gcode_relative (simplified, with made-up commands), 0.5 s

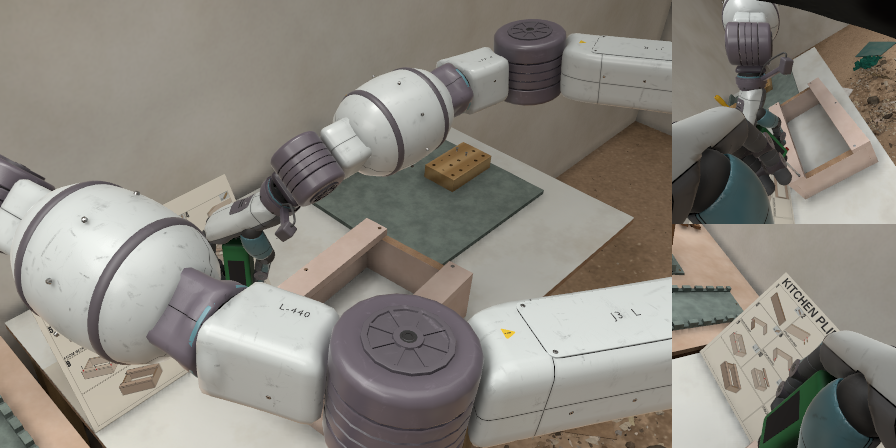R 774 249 258, 0 0 -100, 96 28 0, 34, tips 13 30 152, 34 82 154, 10 87 155. L 747 474 408, 1 0 -100, 8 100 0, 51, tips 21 -22 153, 30 -93 155, 6 -93 155. Base. Camera 189 902 1078, 40 -66 -63, -85 -52 0

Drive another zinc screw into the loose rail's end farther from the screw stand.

T1 G91 G1 X0.1 Y-0.5 Z-0.9 A0.0 B0.0 C0.0 S19.8
T2 G91 G1 X0.0 Y0.0 Z0.0 A0.0 B0.0 C0.0 S51.0
